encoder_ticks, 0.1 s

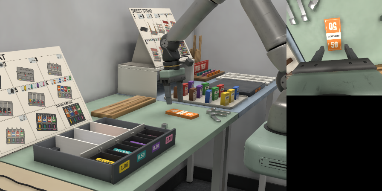R joints 14 29 5 107 -3 53 1, 492 -79 57, -15 3 -99, 15 99 0, 68. Torso joints 449. Base. Camera -153 1290 415, 49 -84 -22, -86 -50 2
2205,2380,2103,3269,2015,2646,2061,68,449,0,0,2048

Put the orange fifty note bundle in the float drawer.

2204,2392,2101,3272,2014,2631,2063,68,449,0,0,2048
